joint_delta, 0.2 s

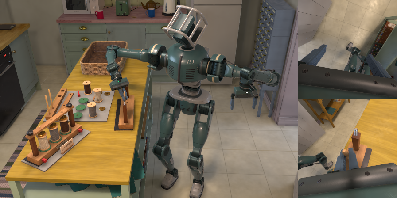R joints 94 84 -91 121 -67 51 -30, 427 -242 175, 36 62 -70, 86 -50 0, 9. L joints 114 97 -87 120 -79 115 -126, 289 441 219, 0 1 -100, 48 -87 -1, 110. Torso joints 409. Base. Camera 1825 693 1179, -75 -41 -52, -47 88 -3

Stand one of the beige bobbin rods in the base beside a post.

R493500497499497493495491 B500500500
